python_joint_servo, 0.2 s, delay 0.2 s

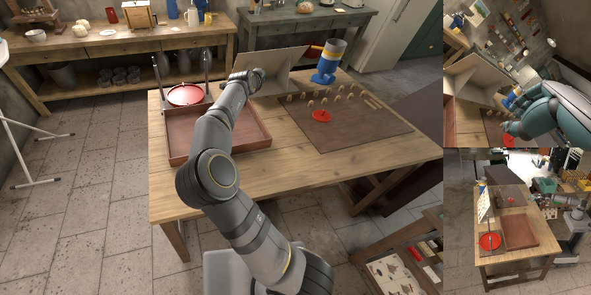R joints -56 53 -81 86 30 21 25, 658 -45 327, 40 -26 -88, 72 -50 48, 16, tips 12 25 104, 18 53 105, 3 54 105. Torso joints 570. Base. Head -6 49. Camera 18 150 740, 66 -7 -75, -10 -99 0
arm.servo_j([-0.975, 0.921, -1.413, 1.500, 0.523, 0.372, 0.443])
arm.gripper.move(0.016)
arm.move_thumb(0.012, 0.025, 0.104)
arm.move_index(0.018, 0.053, 0.105)
arm.move_middle(0.003, 0.054, 0.105)
torso.move(0.570)
base.move(0.000, 0.000, 0.000)
head.move(-0.101, 0.852)

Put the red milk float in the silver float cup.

arm.servo_j([-0.976, 0.920, -1.414, 1.501, 0.523, 0.371, 0.443])
arm.move_thumb(0.013, 0.025, 0.104)
arm.move_middle(0.003, 0.053, 0.105)
base.move(0.045, -0.072, 0.120)
